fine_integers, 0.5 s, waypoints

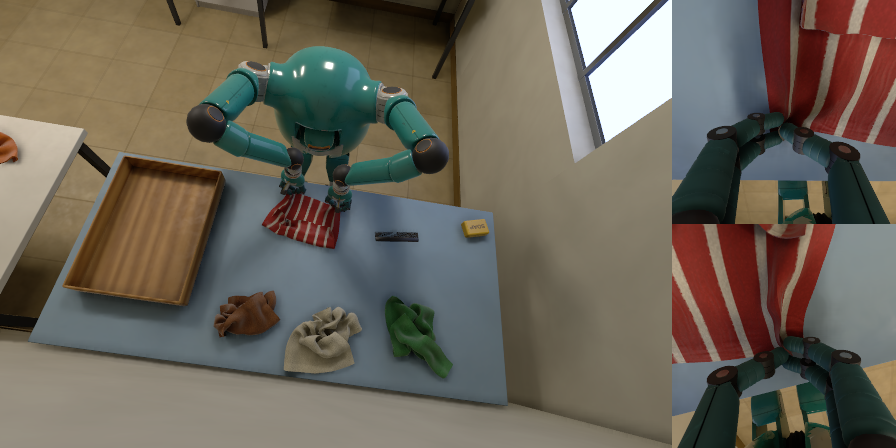R 294 -71 14, -1 -3 -100, -24 -97 3, 0, tips 0 -4 139, 12 8 143, -12 5 142. L 329 114 14, 0 2 -100, -7 -100 -2, 0, tips 0 4 140, 12 -8 143, -12 -8 143. Base. Camera 864 63 1117, -38 5 -92, -12 99 10
29395,-7052,1372,30922,-3809,-35,0,0,-390,13897,1151,767,14262,-1152,475,14176,32866,11388,1400,-31195,1088,7,0,0,412,13986,1152,-807,14297,-1152,-803,14302,0,0,0

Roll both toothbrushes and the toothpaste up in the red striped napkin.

29537,-6497,1393,30921,-3818,-39,0,0,558,13620,1151,-315,13970,-1151,-260,14014,32830,10739,1324,-31202,1093,13,0,0,-700,13596,1151,327,14005,-1152,335,13988,0,3,0
